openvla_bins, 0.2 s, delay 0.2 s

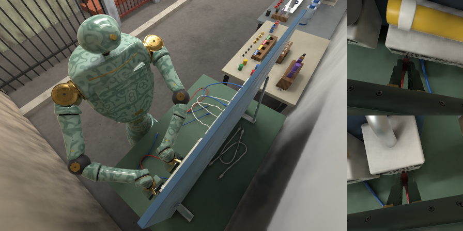R -69 441 908, 39 68 62, -64 68 -35, 12. L 34 328 969, 39 69 62, -64 68 -36, 13. Base. Camera 1859, -6 -51 -86

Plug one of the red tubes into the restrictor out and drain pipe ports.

126 130 129 122 134 125 0 132 131 126 123 132 126 1 128 128 128
